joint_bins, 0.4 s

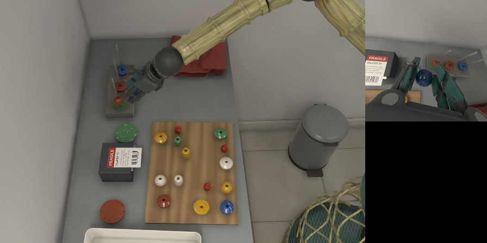R joints 123 24 48 81 -88 -47 59, 1008 -145 215, 61 -2 -79, -3 -100 0, 38. Torso joints 585. Base. Camera 688 595 1234, 10 -54 -84, -98 -18 -1

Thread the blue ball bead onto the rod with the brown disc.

117 132 133 90 145 124 92 74 127 128 128 128
